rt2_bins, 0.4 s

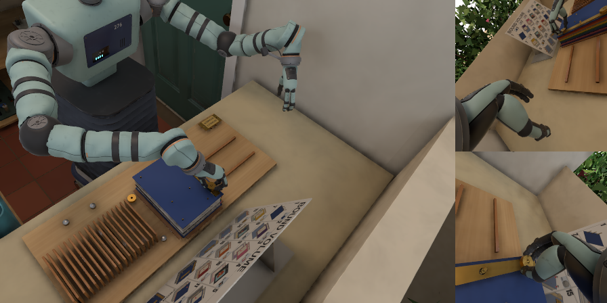R 662 -145 99, 0 0 -100, 82 57 0, 15, tips 10 25 104, 21 52 105, 5 54 105. L 667 228 168, 0 0 -100, -73 68 0, 60, tips 13 -3 104, 18 -76 105, 4 -76 105. Base. Camera 913 -549 858, -30 55 -78, 81 58 10

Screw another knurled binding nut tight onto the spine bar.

0 128 128 127 128 126 119 254 129 128 127 128 127 127 128 128 128 128 128 128 128 128 128 66 128 128 128 128 128 128 128 128 128 128 128 128
